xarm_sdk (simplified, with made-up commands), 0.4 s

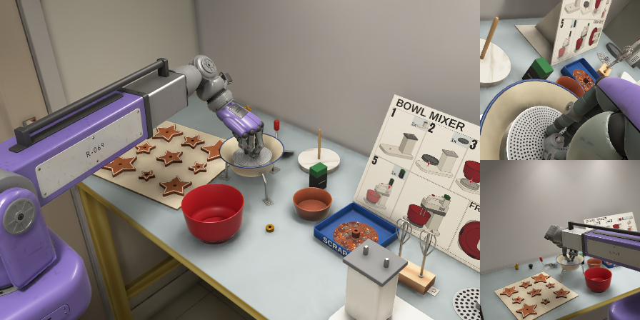R 676 41 961, 4 -4 -100, 24 -97 5, 8, tips 15 36 121, 23 60 122, 5 58 123, -8 28 64, -17 31 56. Base. Camera -107 -759 1683, 57 61 -56, 71 -71 -5
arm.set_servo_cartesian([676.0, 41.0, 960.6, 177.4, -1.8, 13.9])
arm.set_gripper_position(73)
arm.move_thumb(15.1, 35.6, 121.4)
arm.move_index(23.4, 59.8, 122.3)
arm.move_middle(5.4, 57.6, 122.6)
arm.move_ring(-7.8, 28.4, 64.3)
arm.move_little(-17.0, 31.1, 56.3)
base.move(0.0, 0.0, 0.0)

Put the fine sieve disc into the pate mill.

arm.set_servo_cartesian([676.3, 40.9, 945.7, 177.4, -1.8, 13.9])
arm.set_gripper_position(0)
arm.move_thumb(16.2, 49.2, 116.5)
arm.move_index(22.9, 55.9, 121.4)
arm.move_middle(5.4, 51.6, 120.0)
arm.move_ring(-8.0, 28.2, 63.9)
arm.move_little(-15.9, 31.4, 56.6)
base.move(-0.1, 0.0, 0.0)
